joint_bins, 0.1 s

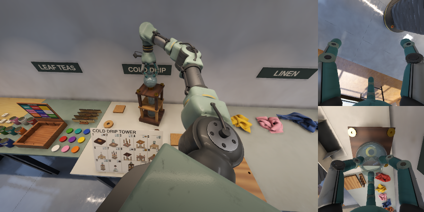R joints 104 64 -89 58 135 -130 145, 490 -596 435, 1 -2 -100, -25 -97 1, 42, tips 0 -27 146, 26 15 146, -26 15 145. L joints 110 26 68 127 33 108 80, 95 540 450, 0 0 -100, 0 -100 0, 142, tips 0 82 147, 71 -41 147, -71 -41 147. Torso joints 494. Base. Head -57 43. Camera 69 -69 775, 40 -61 -69, -84 -55 0

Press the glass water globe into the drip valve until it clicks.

127 128 128 128 127 130 127 49 128 128 128 128 128 128 128 128 128 128 128 128 128 128 128 128 255 128 128 128 128 128 128 128 128 128 128 128 128 128 128 128
